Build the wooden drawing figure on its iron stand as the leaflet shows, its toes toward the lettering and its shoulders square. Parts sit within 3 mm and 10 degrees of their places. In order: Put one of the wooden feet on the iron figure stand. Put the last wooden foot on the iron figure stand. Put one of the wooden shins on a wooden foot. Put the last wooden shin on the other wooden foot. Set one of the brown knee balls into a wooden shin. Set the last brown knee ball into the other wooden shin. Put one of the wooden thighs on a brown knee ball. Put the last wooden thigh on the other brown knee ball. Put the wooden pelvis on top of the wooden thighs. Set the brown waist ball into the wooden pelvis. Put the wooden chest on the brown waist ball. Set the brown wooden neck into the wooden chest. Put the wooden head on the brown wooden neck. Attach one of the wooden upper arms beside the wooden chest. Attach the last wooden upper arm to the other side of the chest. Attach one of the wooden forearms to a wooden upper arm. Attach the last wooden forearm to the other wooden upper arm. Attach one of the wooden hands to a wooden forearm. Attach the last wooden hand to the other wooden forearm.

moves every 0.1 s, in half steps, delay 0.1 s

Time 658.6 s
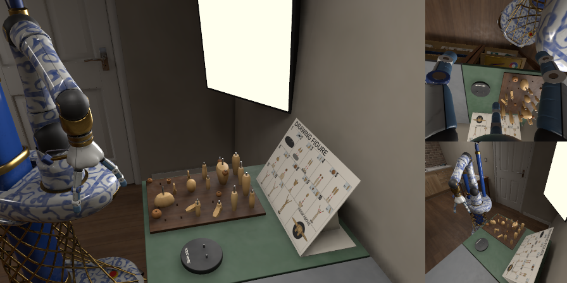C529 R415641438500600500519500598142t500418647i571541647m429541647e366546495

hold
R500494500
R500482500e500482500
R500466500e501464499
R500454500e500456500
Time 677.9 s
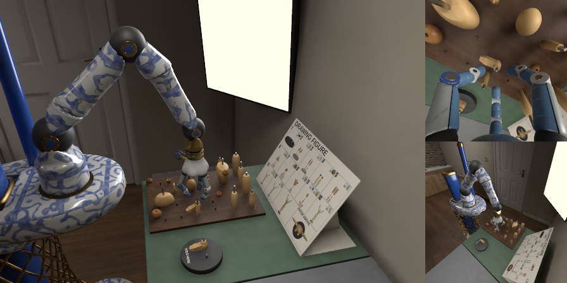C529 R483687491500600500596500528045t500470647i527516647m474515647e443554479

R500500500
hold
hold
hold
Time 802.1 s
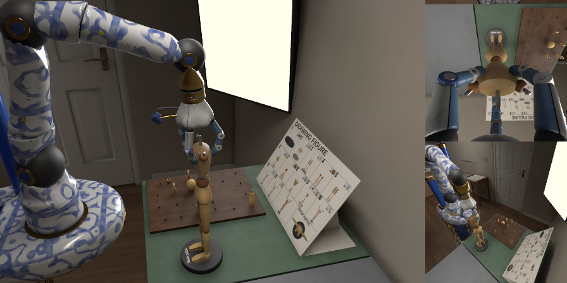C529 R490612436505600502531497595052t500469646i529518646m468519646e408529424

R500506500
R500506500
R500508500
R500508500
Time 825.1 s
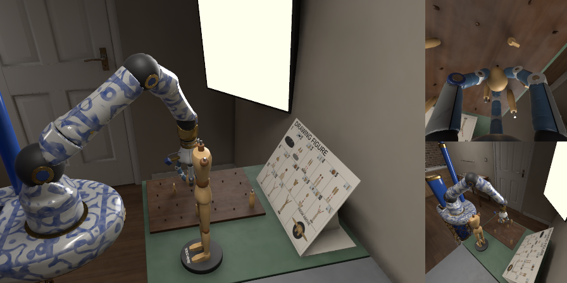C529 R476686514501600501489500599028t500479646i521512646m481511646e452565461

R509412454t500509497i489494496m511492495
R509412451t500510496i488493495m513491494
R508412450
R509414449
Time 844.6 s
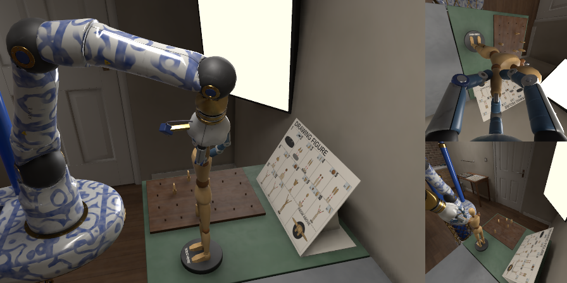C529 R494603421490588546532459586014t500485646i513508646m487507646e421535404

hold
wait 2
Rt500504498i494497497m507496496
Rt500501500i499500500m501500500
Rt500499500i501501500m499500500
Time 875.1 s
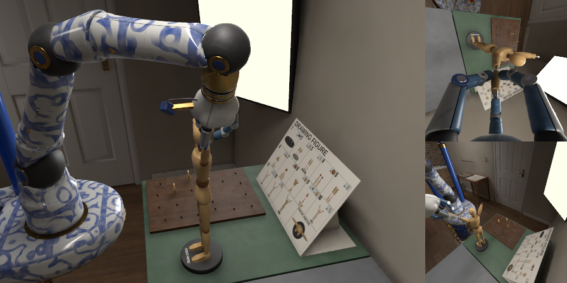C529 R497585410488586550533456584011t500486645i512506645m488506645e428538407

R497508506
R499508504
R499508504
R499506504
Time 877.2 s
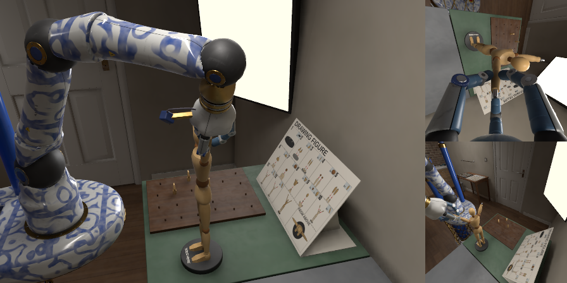C529 R496592414488586550533456584011t500486645i512506645m488506645e426536409

hold
Rt500504498i495496497m506497497
Rt500501500i499500500m501500500
Rt500499500i501501500m499500500
Rt500499500i501501500m498501500
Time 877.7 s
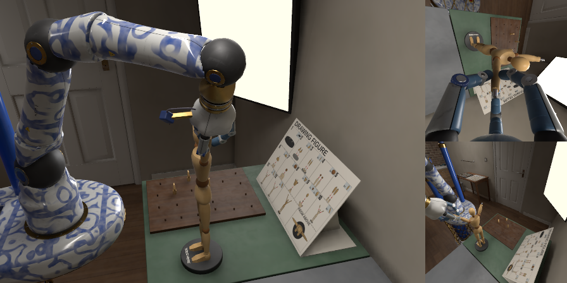C529 R496591414488586550533456584013t500485645i513507645m487507645e426536409

Rt500498500i502501500m498501500
Rt500497500i502501500m498501500
Rt500490500i509505500m492505500
Rt500485501i514508501m487508501
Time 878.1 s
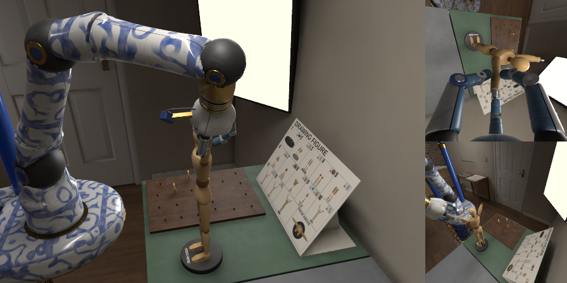C529 R496592414488586550533456584018t500482645i515508645m485508645e426536409

Rt500486501i514508501m487508501
Rt500491501
Rm495503501
Rt500498500
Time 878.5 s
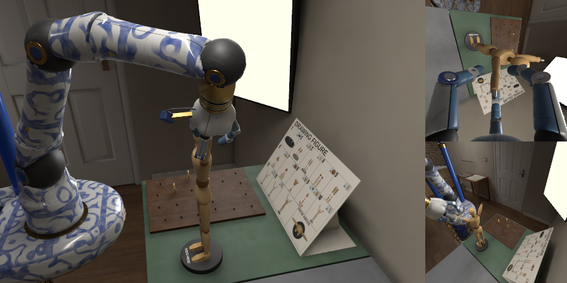C529 R496592414488586550533456584049t500467647i528516646m472516646e426536409

R501488493i501501500
R503468481
R506452473
R506442470
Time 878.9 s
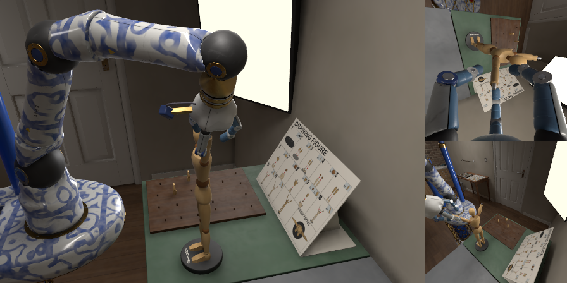C529 R497587411488586550533456584052t500466647i530517646m470517647e427537408

R498444485
R486456509
R473472541500500500500
R462486568497500500500
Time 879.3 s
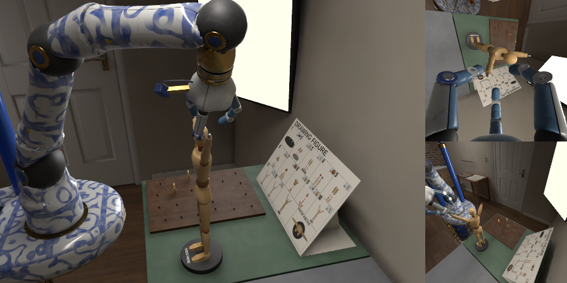C529 R495576411488586550533456584052t500466647i530517646m470517647e428537407

R454496586493500499500
R452504591491500498500
R452512594491500498500
R455518594490500499500
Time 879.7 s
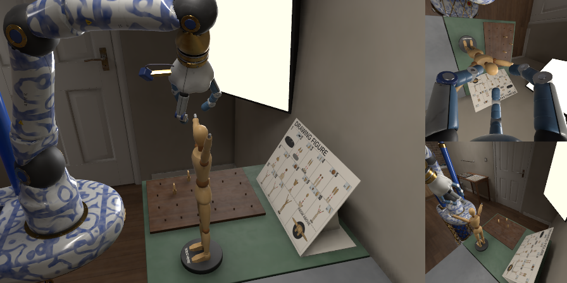C529 R485576430490589545532460586052t500466647i530517646m470517647e414531417

R460524594489500498500
R466530591490500496500
R471538588491500498500
R478548586490500499500
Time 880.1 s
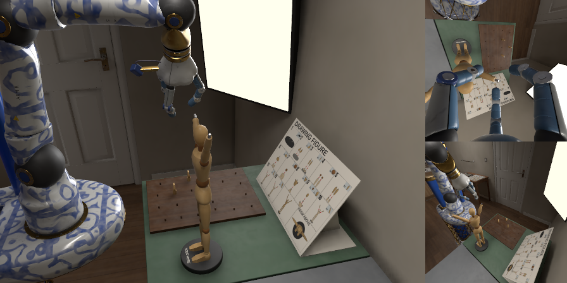C529 R476583450492592538532466589052t500466647i530517646m470517647e401528425

R487556586490500499500
R494562581490500496500
R500570574490500496500
R507574569491500498500
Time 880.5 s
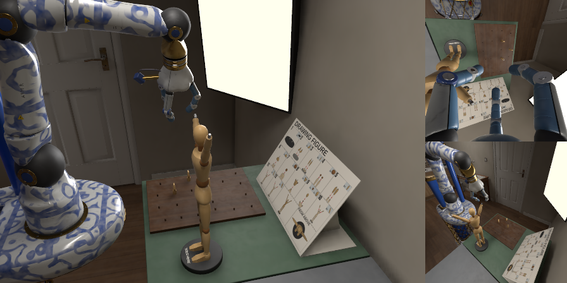C529 R473596469493595530531474591052t500466647i530517646m470517647e399528427

R515578563491500498500
R521582557490500496500
R522586556490500496500
R525588556490500496500e578524512
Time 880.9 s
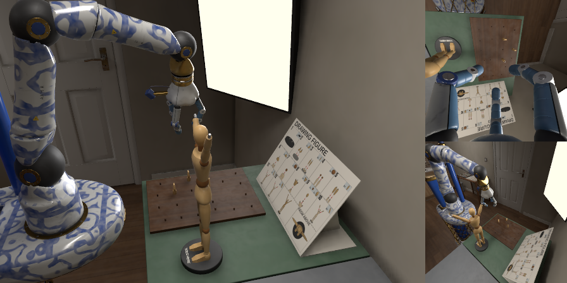C529 R477614483494597522531481593052t500466647i530517646m470517647e411530429

R525586556491500495500e580530519
R525586556491500495500
R525588556490500496500
R527590557490502496500
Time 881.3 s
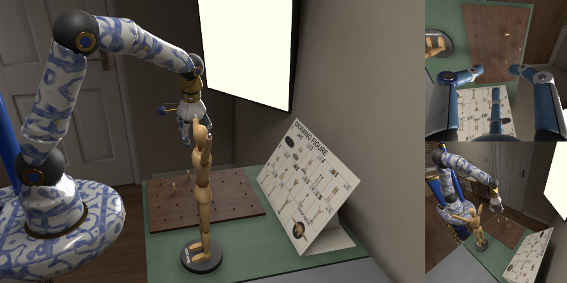C529 R481634495496599515530487595052t500466647i530517646m470517647e429536434

R525590556490502496500
R525588553490500493500
R526590554490500493500
R526592551490500496500
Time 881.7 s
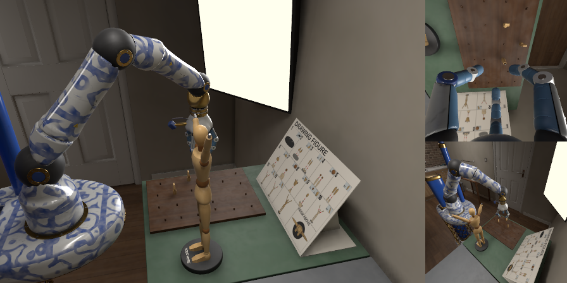C529 R487654508498600506530495595052t500466647i530517646m470517647e443548447

R523592549493500496500
R522592544496500496500
R517582532497500497500
R512566516
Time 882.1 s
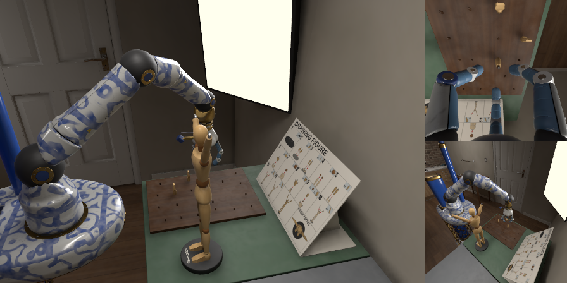C529 R491674518499600501530500596052t500466647i530517646m470517647e452564461

R506544505
hold
hold
hold
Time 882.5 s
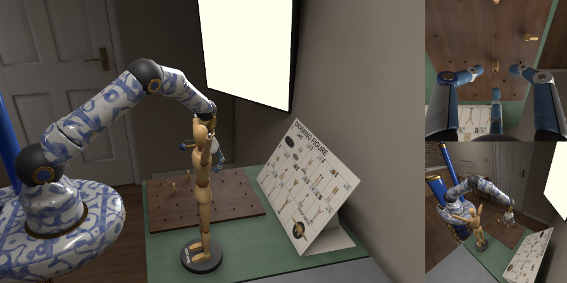C529 R492682520500600501530499595052t500466647i530517646m470517647e454571465

hold
hold
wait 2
R501512499t500505500i496498500m505497500
R501524499t500511500i491495500m510494500
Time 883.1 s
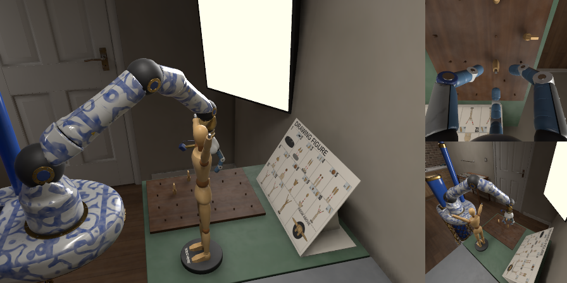C529 R492682520500600501530499595052t500466647i530517646m470517647e454571465

R500528500t500512500i490494500m511494500
R500528500t500512500i490494500m511494500
R500532500t500511500i490494500m510495499
R500536500t500505500i494497500m505497499
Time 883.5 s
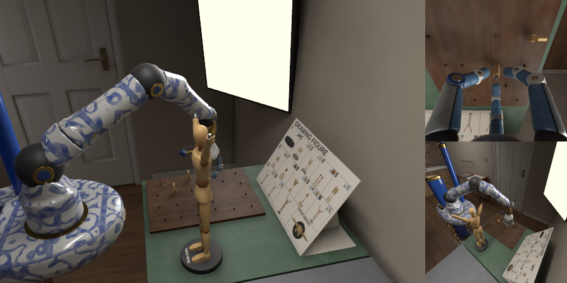C529 R492689519500600501530500595027t500479647i520511647m482510647e455574466

R500534500t500504500i496498500m504498500
R500528500t500502499i498499499m502499499
R500524500t500506498i494496497m507496497
R500520500t500501500i499499500m501499500
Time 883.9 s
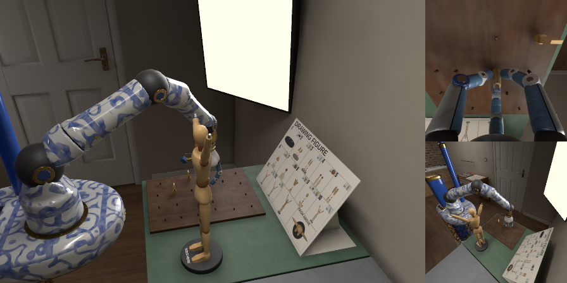C529 R492696519500600501530500595015t500485646i515509646m487508646e457579468

R499512499t500504498i494497497m506497497
Rt500508496i489494494m511494494
Rt500511494i485492491m515492491
Rt500510495i486492492
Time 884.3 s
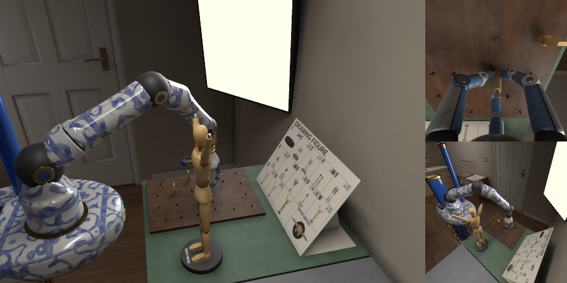C529 R492698519500600501530499595013t500486646i513508646m488507646e457581469

R500500500
Rm514493493
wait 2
R500480497
R500456494499500499500
R498434482496500499500
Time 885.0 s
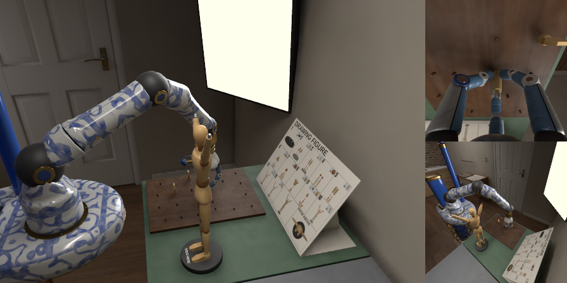C529 R492696519500600501530499595012t500487645i513508645m488506646e457580468

R496420469494500500500
R494412462490500499500
R494408459486500498500
R494406456484500496500
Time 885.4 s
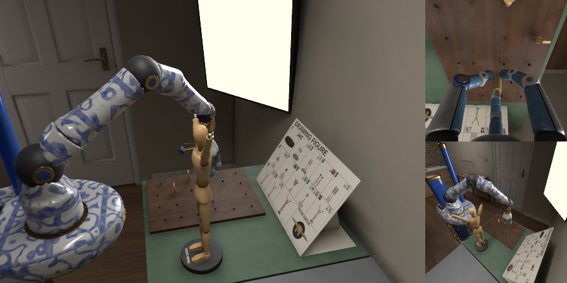C529 R491680513501600497530503595012t500487645i513508645m488506646e452567464

R495406455483500498500m514494492
R495404455483502498500
R494408456483502498500
R492406455483500498500
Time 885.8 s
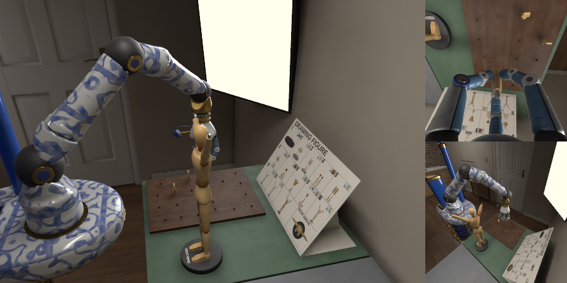C529 R490659503504599486530512594012t500487645i513507645m488506646e444554458

R492406455483500498500
R494406456483500498500
R495406455483500498500
R495408455483500498500
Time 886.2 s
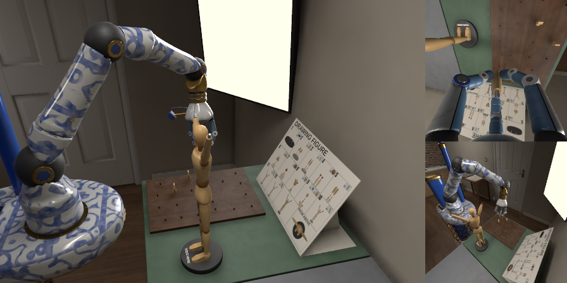C529 R489638493507596474531522593012t500487645i513507645m488506646e435545453

R494408456482500499500
R494406456482500499500
R494406454483500498500
R494408454483502498500
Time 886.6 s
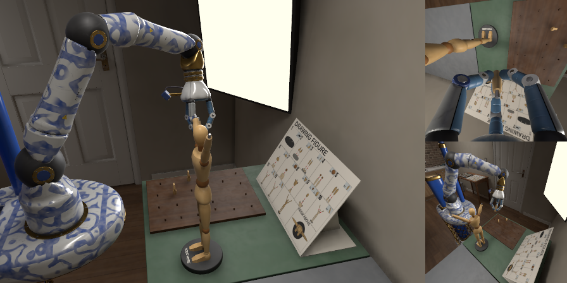C529 R488617483509593463531533589012t500487645i513507645m488506646e428539449

R495408455483502498500
R495408455484500496500
R494412454486500498500i486493493m515495492
R495426455490500499500
